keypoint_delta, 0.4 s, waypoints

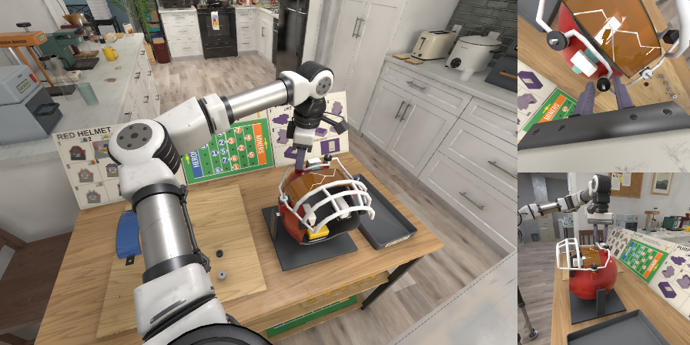R 117 398 477, 0 100 0, -25 0 -97, 33. Base. Head -25 43. Camera 702, 0 68 73, 100 0 0

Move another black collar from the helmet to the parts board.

R500500500491499468508499531 B500500500 E499500
